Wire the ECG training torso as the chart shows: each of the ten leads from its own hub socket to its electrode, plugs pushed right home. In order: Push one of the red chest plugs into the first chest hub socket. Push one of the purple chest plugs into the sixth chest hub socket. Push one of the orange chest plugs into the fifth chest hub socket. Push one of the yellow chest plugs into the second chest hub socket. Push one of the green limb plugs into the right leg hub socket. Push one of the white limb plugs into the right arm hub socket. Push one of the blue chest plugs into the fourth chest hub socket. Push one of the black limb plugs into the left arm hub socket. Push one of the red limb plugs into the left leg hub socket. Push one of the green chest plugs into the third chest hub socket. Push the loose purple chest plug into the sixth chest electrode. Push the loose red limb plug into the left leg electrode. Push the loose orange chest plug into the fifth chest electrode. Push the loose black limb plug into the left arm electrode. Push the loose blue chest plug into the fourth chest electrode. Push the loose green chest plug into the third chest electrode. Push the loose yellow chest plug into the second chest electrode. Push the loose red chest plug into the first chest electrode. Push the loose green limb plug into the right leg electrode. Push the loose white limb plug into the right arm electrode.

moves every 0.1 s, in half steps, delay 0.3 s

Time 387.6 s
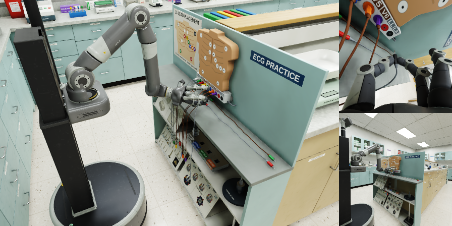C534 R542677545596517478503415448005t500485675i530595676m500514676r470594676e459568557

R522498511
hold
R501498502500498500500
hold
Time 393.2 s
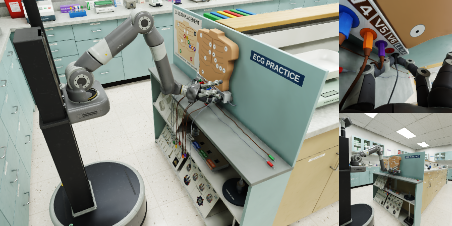C534 R560678553596517479504415448005t500486674i530626656m500514676r470626656e463573557

R507500505t500486502m500510502r500502498
R500500504t500486503m500506501r500503497
R484498504500500500500t500486504m500499500r500503497
R468492499502502499500t500488504r500505496
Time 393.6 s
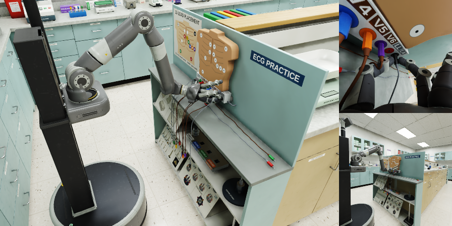C534 R560677553596517479503415448014t500483673i530625657m500520678r470621661e463573557

R449470484506506499500r500503497
R436452468512512498500t500497501
R444444450520520496500t500501500r500504496
R460448433523526497500t500505499r500503497
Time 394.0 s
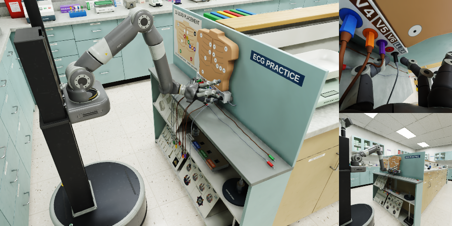C534 R554676552596517478503415447029t500470677i530625657m500522678r470621660e459568557

R480462418523528497500t500507498e477460460
R494478411522528495500t500507499
R504490405522530495500t500505499r500503497
R510494402523530497500r500503497
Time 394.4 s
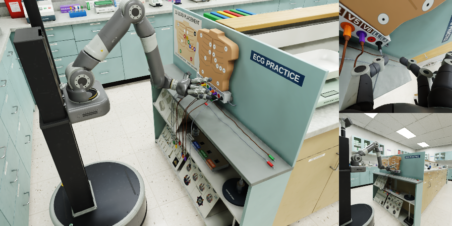C534 R544664540592519467492425435027t500471677i530625657m500521678r470620661e451556550

R511494401523528497500r500506494
R512498403522528495500
R521502410520530496500
R531508416520530496500e518508466
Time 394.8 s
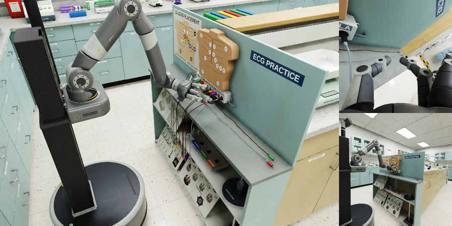C534 R545662519584524451475438426022t500476676i530625657m500521678r470617663e451554542

R545514427521528493500
R558522438521528493500
R569528450520530494500
R575532454519530492500
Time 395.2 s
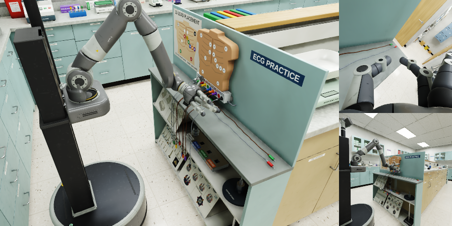C534 R550663499573530438456452425021t500477676i530625657m500521678r470619662e455556536

R578534455519528492500
R578534455519528492500e552566475
R579532456519528492500e553574468
R579534456519528492500
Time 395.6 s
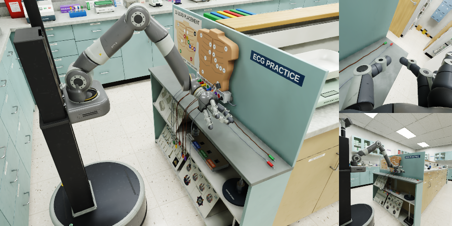C534 R565670487559536428436466431021t500477676i530625657m500521678r470619662e467568533

R573532459519526492500
R568528462516524492500
R556522468512518493500
R542518476509512495500
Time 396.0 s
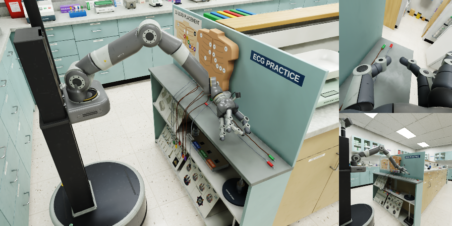C534 R584679476542545422419481445021t500477676i530625657m500521678r470619662e478586526

R522508486505506497500
R507502496502502499500
hold
hold
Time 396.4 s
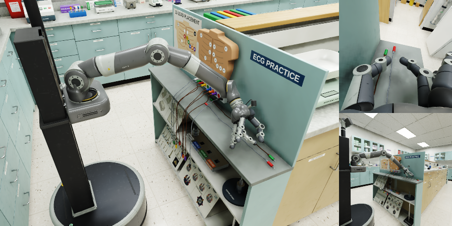C534 R593683470535550420412487454021t500477676i530625657m500521678r470619662e483601521

R500500500
hold
hold
R507506483500496500500t500502499m500497499
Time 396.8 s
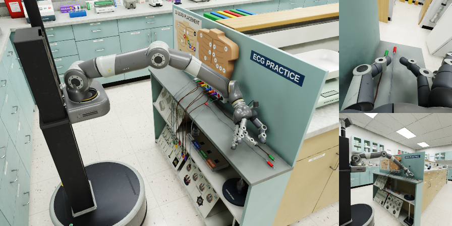C534 R593683470535550421412488454021t500477676i530625657m500521678r470619662e483601521

R514514463500494500500t500506498i500498502m500491497r500504497
R522524439500490500500t500503499i500499500m500496499r500505495
R528528424499488498500t500507498i500497503m500491497r500502498
R525530431501488497500t500499501i500502498m500504502r500503497
R519530450502490499500
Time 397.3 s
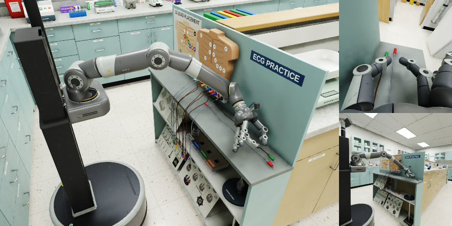C534 R596685464537550422414488451013t500480675i530624658m500516677r470621661e484604517

R511530474i500503497
R503528492499498498500
R485518497499504498500r500501499
R468504494500512500500
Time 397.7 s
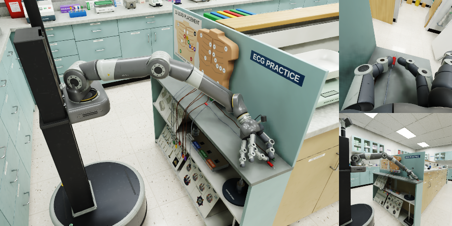C534 R601692451543550425417488445014t500480675i530624657m500518678r470624658e485612511

R451500492502518499500t500499500
R441500490501524497500
R435500489502526495500
R434502490503526494500
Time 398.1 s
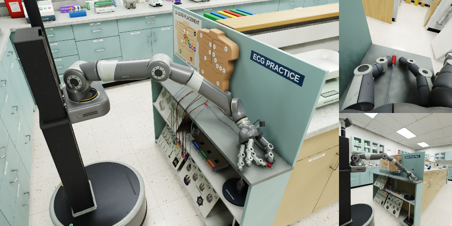C534 R596695450539550422414489450016t500479676i530624657m500519678r470624657e484609511

R434502490502528495500
R435500489502528495500
R443502491502524499500
R455500492500520500500
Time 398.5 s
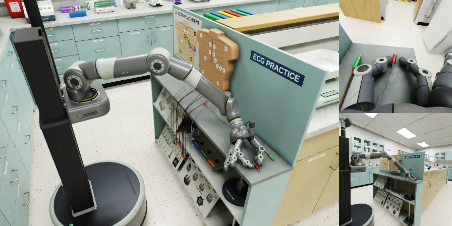C534 R581695447526550417406494467017t500479676i530625657m500519678r470625657e483603513

R472502494502512490500
R486504499503504480500
R490504498506502472500
R493504499507502467500
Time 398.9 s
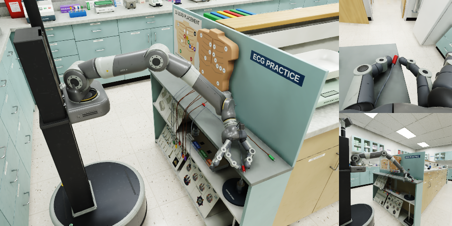C534 R570696445515550414402497482017t500479676i530625657m500519678r470625657e482600514

R493504499506500465500
R490504498506500465500
R491504500506500468500
R493504499505500475500
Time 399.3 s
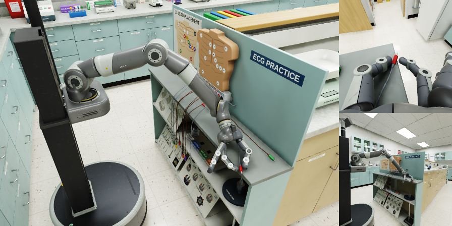C534 R568696445525549416404521483017t500479676i530625657m500519678r470625657e481594518

R496502500501500486500
R497502499500500496500
hold
hold
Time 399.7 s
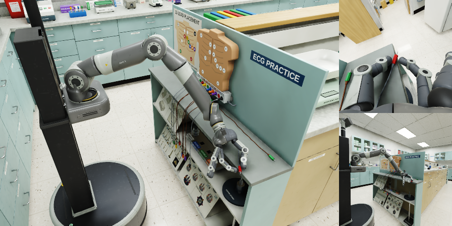C534 R567697445535545418411542485018t500478676i530625657m500519678r470625657e480592522

R500500500t500501500
hold
hold
R499498503
R498498505500502500500
